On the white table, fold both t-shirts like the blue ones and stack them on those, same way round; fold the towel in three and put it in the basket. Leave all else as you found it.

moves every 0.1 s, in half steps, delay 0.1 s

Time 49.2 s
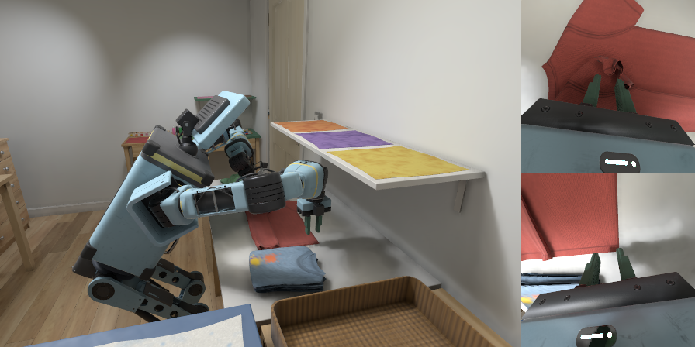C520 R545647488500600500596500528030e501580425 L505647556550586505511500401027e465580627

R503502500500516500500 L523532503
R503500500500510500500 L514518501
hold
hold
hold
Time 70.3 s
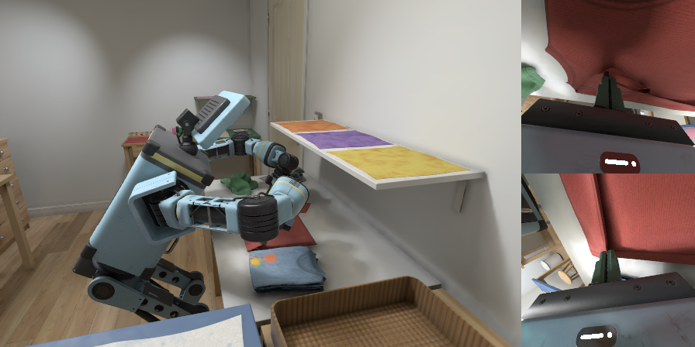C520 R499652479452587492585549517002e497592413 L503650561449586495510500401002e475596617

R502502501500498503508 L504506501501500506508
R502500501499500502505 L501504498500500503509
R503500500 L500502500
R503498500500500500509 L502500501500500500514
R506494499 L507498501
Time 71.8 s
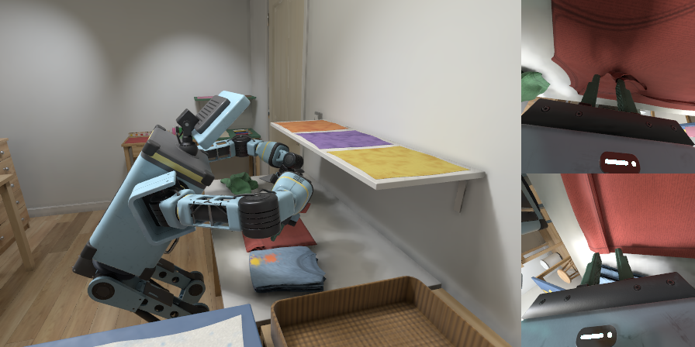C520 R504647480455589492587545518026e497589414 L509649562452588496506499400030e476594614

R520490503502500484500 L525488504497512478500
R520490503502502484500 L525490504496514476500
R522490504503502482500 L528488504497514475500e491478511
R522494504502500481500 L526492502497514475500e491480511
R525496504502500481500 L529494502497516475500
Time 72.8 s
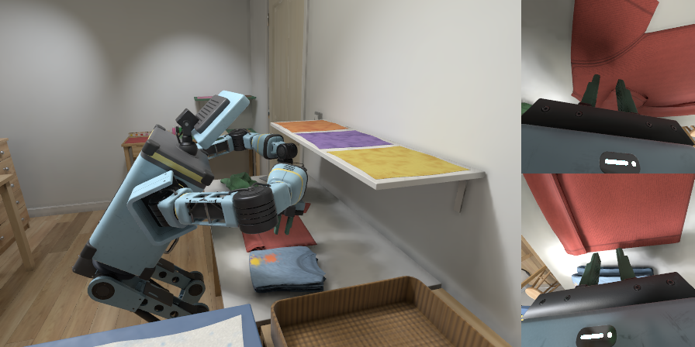C520 R517644482484599497597516518029e495586413 L523645564491600500471497404030e473589618

R529504505501500488500 L528504506500530490500
R529504505502500491500 L528506506499530489500
R529504505502502491500 L529506505500530487500e500500500
R532504504501502488500 L532504504501530488500e501496498
R532504504501500488500 L534504506501530488500
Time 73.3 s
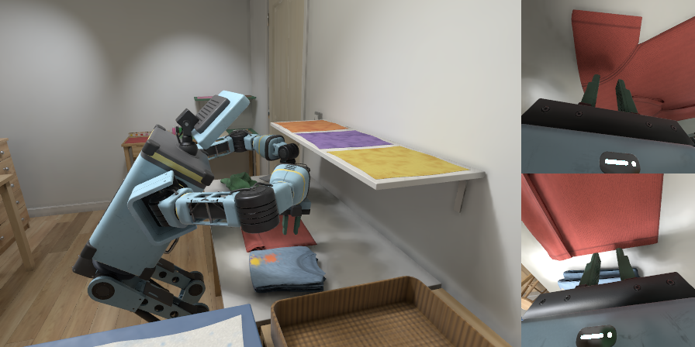C520 R525645483494600499598507517029e496586414 L531646566502600501444502417030e474590617

R532504504502500491500 L534506506500530490500
R534506506502502494500e505498509 L534506506501530493500
R535506504501502496500e507496513 L535506507502528497500
R535506504 L537506508501526498500
R536510505 L538506507503528500500
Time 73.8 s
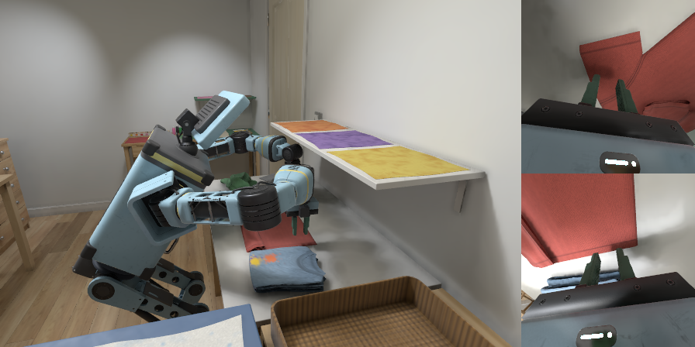C520 R534647485500600500599500516029e498586417 L541648568508600501424507436030e476592614

R536510505 L539506508503526500500
R535510504500502500500 L539506508503524500500
R535510504 L537506508503524500500
R530508503 L532506507500520500500
R519504502 L522504504500512500500
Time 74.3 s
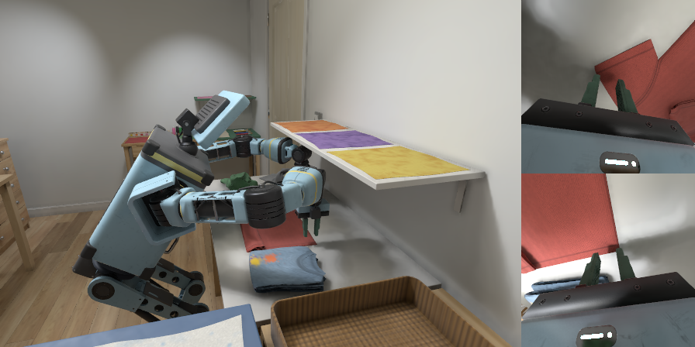C520 R544650486499600500599501515029e502588422 L551650570508600501410508456030e479596606

hold
R500500500
hold
R500502500
R501512498 L503510500499500504500
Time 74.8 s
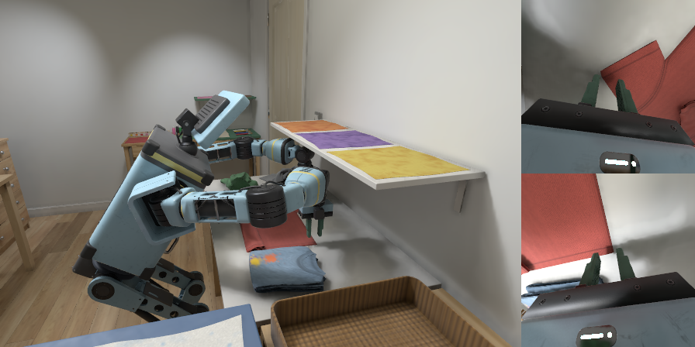C520 R546650486500600500599500516029e502588423 L553650570508600501409508459030e479596605

R501522498 L504520498501500508500
R503526500500498500500 L505526496500500510500
R503526500 L505524496500500510500
R500516500 L504516498
R500504500
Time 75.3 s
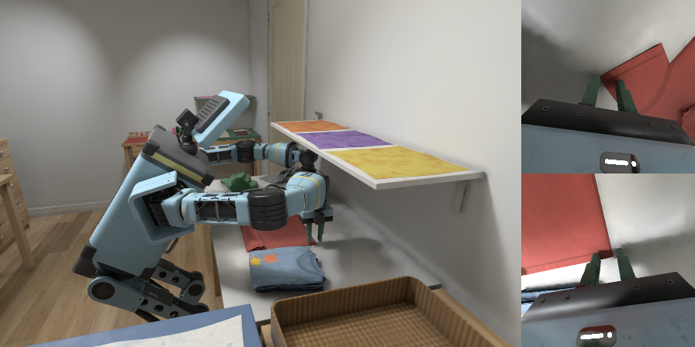C520 R546656486500600500599500516029e502591423 L554656569500600500409501459030e482600597

L499498502500500500500
hold
L502500501
R500502500 L502502501
R500504500 L500504500
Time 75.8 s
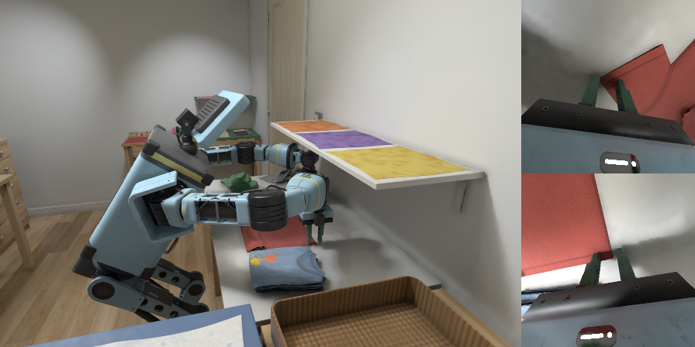C520 R546656486500600500599500516029e502591423 L554656570500600500409500459030e482600597

R500506500 L500506500
L500506500
R500504500 L500506500
R500504500
R500506500 L500506500
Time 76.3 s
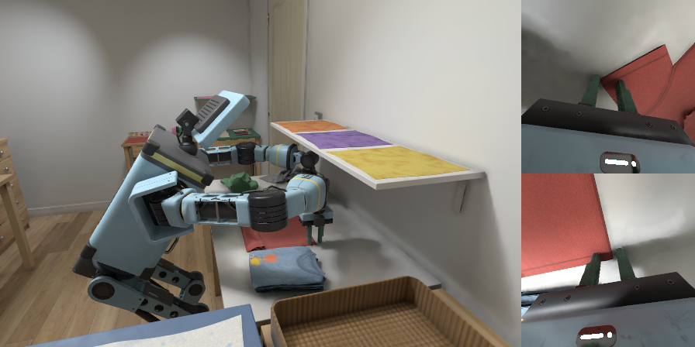C520 R546657486500600500599500516029e503592423 L554657570500600500409501459030e482601597

R500506500
R500506500
R500506500500500500496 L500506500500500500496
L498506499
R498506499500500500496 L497506498500500500490
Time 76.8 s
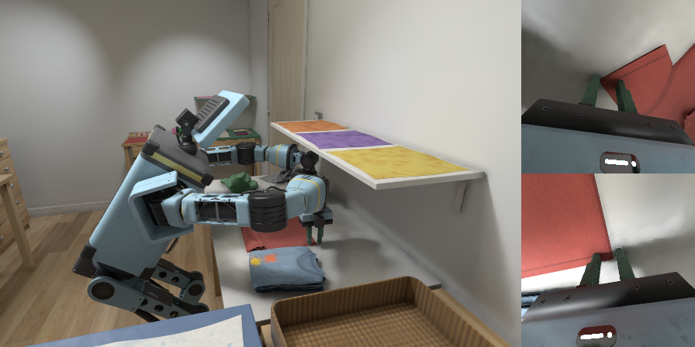C520 R546657486500600500599500516025e503592423 L554657570501600500409501459030e482601597

R496504499 L497506498500500500490
R496504499500500500496 L497506498500500500490
R496506499 L497506500500500500497
R496506499500500500495 L497506500500500500493
R496504499 L498506499
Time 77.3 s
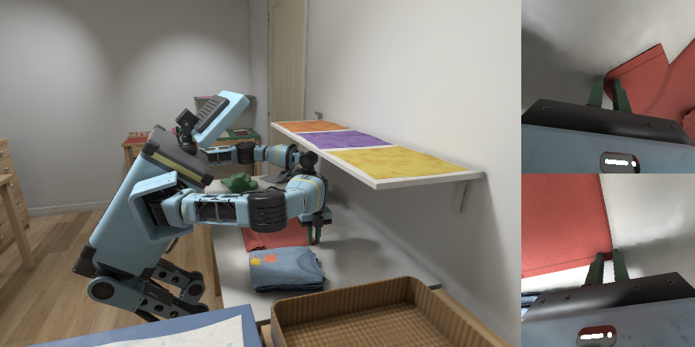C520 R545657486500600500599500517012e502592422 L553657569501600500409500459012e481601599

R497504498500500500497 L497506498500500500497
R496506499
R496506499500500500497 L497504498500500500497
R496504499 L497506498
R497504498 L496506499
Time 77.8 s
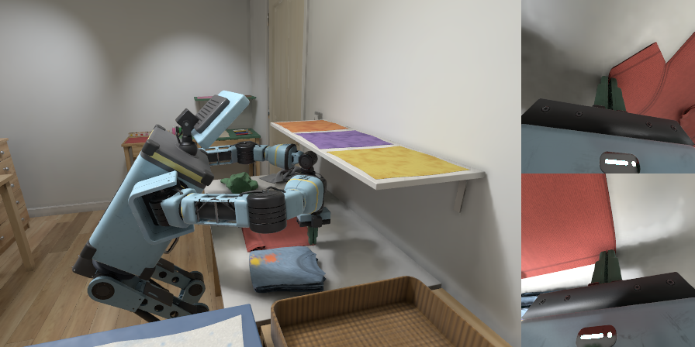C520 R544657486501600500599500517001e502592422 L552657569501600500409501459003e481601600

R497506498
R496506499 L497506498
L497506498
R497504498
hold
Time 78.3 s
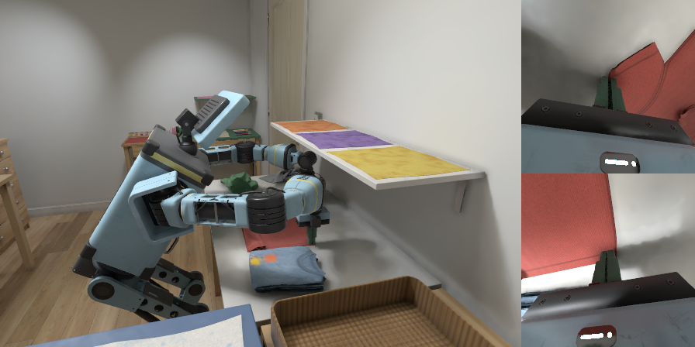C520 R543657486501600500599499517001e502592421 L552657569501600500409501459003e481600601

hold
R500506500
L500504500
hold
L498506499
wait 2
R500498500500500500506
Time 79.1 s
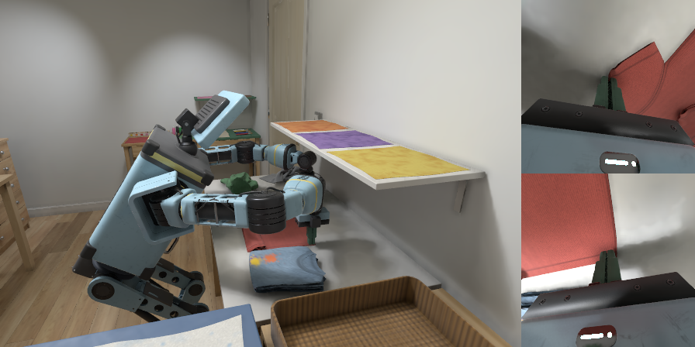C520 R543657486501600500599500517001e502592421 L552657568501600500409501459003e481600601

R500490500500500500509
R499490502
R499492502502500501513
R502496501
R503498500
